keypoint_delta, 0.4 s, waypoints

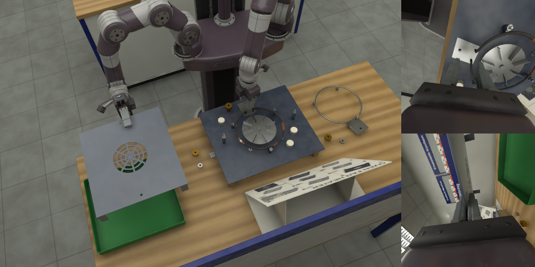R -342 1059 671, 33 -6 -94, 2 100 -5, 8. L 105 1139 814, 0 100 0, 51 0 -86, 40. Base. Camera 1277, -6 86 51, 100 7 0

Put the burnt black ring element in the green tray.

R500501500501502500501486500 L530503498474499492528499508 B500500500
